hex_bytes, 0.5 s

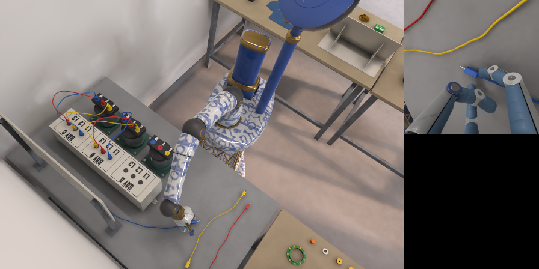R 76 1453 339, 42 91 1, -91 42 -1, 34, tips 0 29 102, 20 11 147, -20 12 146. Base. Camera 1488, 7 87 48, 100 -8 0

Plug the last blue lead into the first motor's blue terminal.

7F880C8B8800800800C35800800800800800800800800800800800800
